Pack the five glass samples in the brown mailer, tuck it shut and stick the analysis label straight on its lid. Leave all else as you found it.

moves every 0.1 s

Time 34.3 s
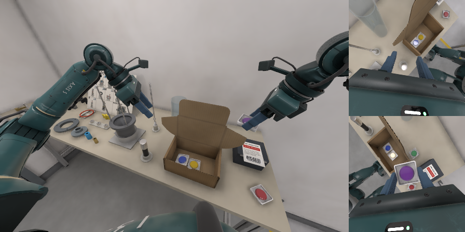C537 R557558318476593527568496573054e624539261 L479561341550586508515500401053e398557306 E513537

R454501479500488500500
R454514489499488500500e484501523
R456525497499489500500
R460532504499491500500
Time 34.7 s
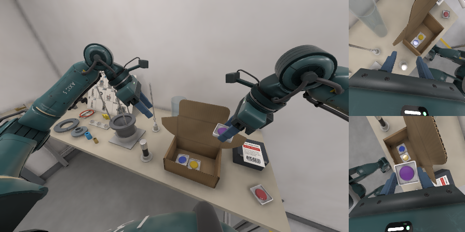C537 R537566315472594522555497584054e617540271 L479561341550586508515500401053e398557305 E513537

R464535508499492501500
R466538511499493501500
R468538514500493500500
R470538516500494500500
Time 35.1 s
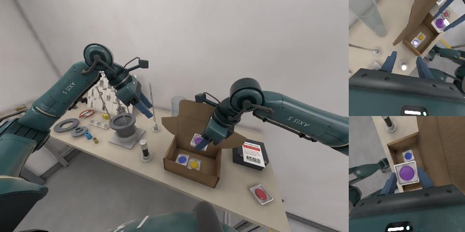C537 R522582320470594517545498589054e606548280 L479561341550586508515500401053e398557305 E513537

R472538516499494500500
R476535516499494501500
R480530515499495501500
R486521512500497500500
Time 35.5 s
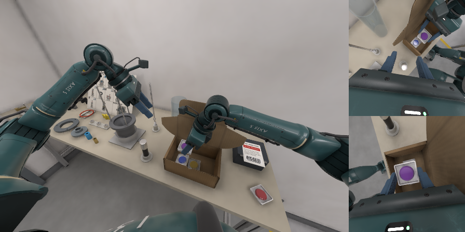C537 R512597326468594512537501593054e596556286 L479561341550586508515500401053e398557305 E513537

R492513508500499500500
R497506504500499500500
hold
hold
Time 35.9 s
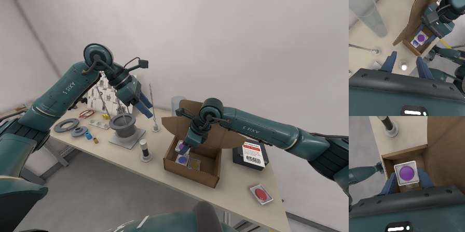C537 R510599328468594512536500593054e594558287 L479561341550586508515500401053e398557305 E513537

R500507500
R500516500
R500527500
R500535500
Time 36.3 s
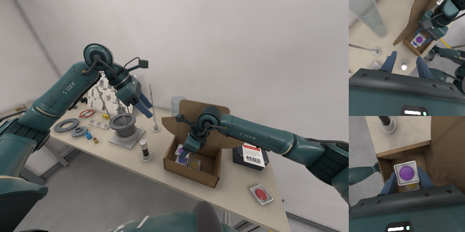C537 R510608328468594512536500593054e594561286 L479561341550586508515500401053e398557305 E513537

R500536501
R500533500
R500525500
R500516500501500500514
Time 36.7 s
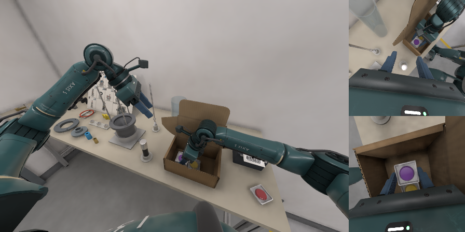C537 R510621328468594512536500593054e593567284 L479561341550586508515500401053e398557305 E513537

R500509500
hold
hold
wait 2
R501490499
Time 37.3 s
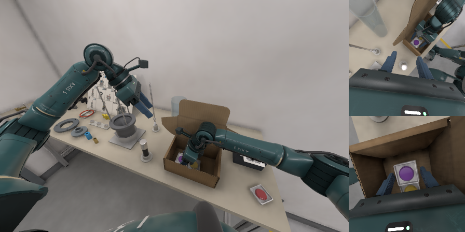C537 R510622328468594513536500593068e593569284 L479561341550586508515500401053e398557305 E513537

R502480498
R504471497501501500500
R506465494502502499500
R511461490503502499500
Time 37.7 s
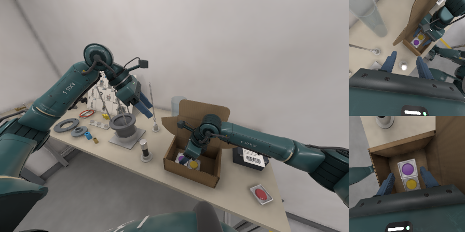C537 R512612327468594514537499593068e596563284 L479561341550586508515500401053e398557305 E513537

R516461486504502499500
R523463481506503498500
R528464478506503498500
R534468477506503498500
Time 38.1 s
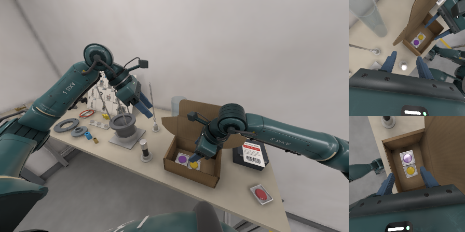C537 R522593318472593524541489590068e607555279 L479561341550586508515500401053e398557305 E513537

R539475476505503499500
R543483478503503500500e537487461
R547490481
R550498486499500501500
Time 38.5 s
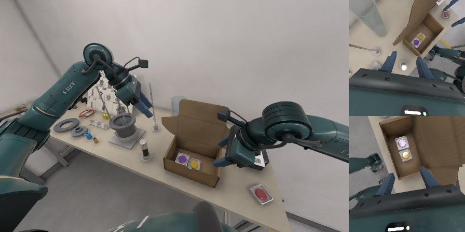C537 R541584309473591531545484588068e622549262 L479561341550586508515500401053e398557306 E513537

R551505491497500502500
R551510497495499503500
R550514504495498503504
R546516515496498504500
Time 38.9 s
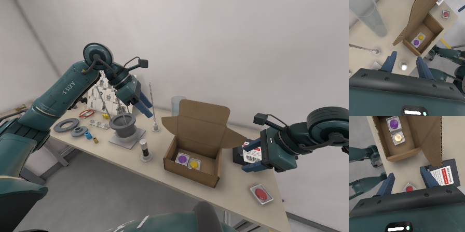C537 R563588307469592525544491589072e632548240 L479561341550586508515500401053e398557306 E513537

R540516526497498504504
R531515536498498503500
R521515544499498503504e492505526
R512515548500498503500e488508533
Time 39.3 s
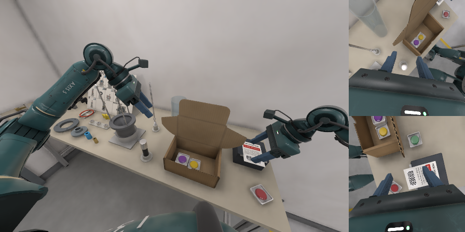C537 R577595322462590520541497591080e630551243 L479561341550586508515500401053e398557306 E513537

R504515550500499503504
R489516546500499503500
R475517541500499503500
R463515529500500503500
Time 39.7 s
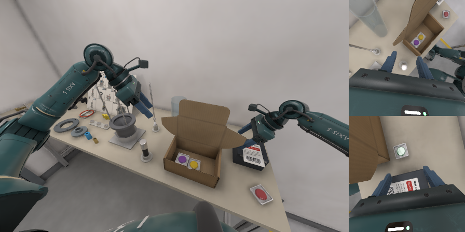C537 R576601340458589519540500592084e622557260 L479561341550586508515500401053e398557305 E513537

R456513517501500502500
R458510509501500502500
R465508505
R477505502
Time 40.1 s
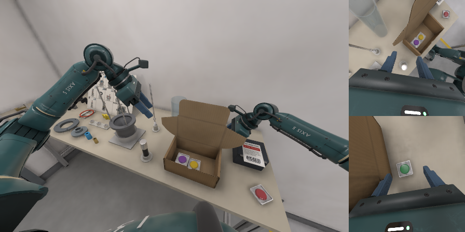C537 R558607347454587519539501592084e614561269 L479561341550586508515500401053e398557305 E513537

R486503501501501501500
R494501500
R498500500500500500500
hold
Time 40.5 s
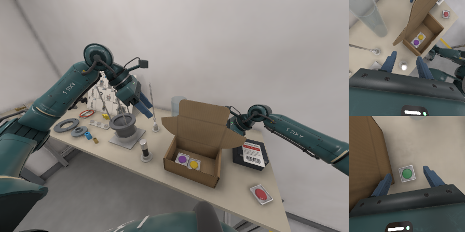C537 R553608347454587520540501592084e613561270 L479561341550586508515500401053e398557305 E513537

hold
R499507500500499500500
R498514500500498500496
R498522500500497500500
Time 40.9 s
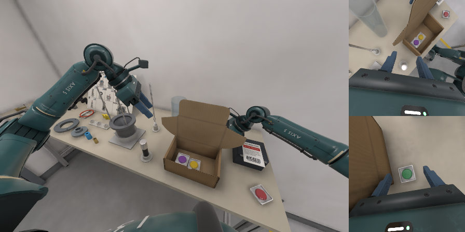C537 R553611347454587519538501592081e612563270 L479561341550586508515500401053e398557305 E513537

R498526500501496500500
R498525499
R499521500500499500496
R500517500
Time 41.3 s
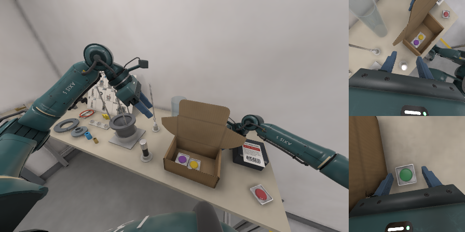C537 R552622347453586517535500594076e610567270 L479561341550586508515500401053e398557305 E513537

R500513500
R500507500
hold
hold
R500500500500500500473
